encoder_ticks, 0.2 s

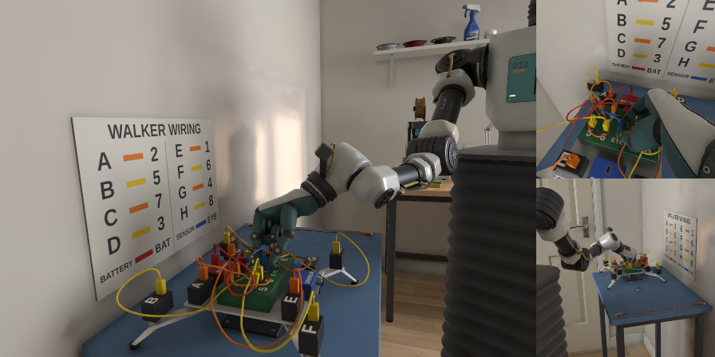R joints 44 -8 48 -39 -48 89, 728 -192 101, 52 23 -82, 50 -87 7, 0, tips 15 36 124, 16 57 126, 7 45 63, -10 43 56, -22 42 51. Torso joints 369. Base. Camera 1038 221 324, -60 -78 -16, -79 62 -4
2547,1953,2596,1606,1498,3061,0,15,36,124,16,57,126,7,45,63,-10,43,56,-22,42,51,369,0,0,2048

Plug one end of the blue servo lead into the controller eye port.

2544,1955,2578,1603,1509,3072,0,20,71,107,23,23,107,7,45,63,-11,43,57,-22,42,51,369,0,0,2048
